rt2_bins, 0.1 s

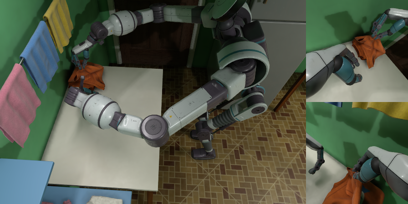R 943 -50 937, 11 36 -93, 92 31 23, 0, tips 21 45 154, 33 61 155, 6 63 153. L 843 126 892, -51 -51 -70, -86 35 37, 33, tips 21 -32 153, 30 -84 155, 6 -85 155. Base. Camera 459 951 1963, 1 -59 -81, -100 -4 1

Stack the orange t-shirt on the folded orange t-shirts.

0 128 128 128 128 128 128 255 128 128 128 128 128 128 128 128 128 127 121 127 130 119 117 184 128 128 128 128 128 128 128 128 128 128 128 128
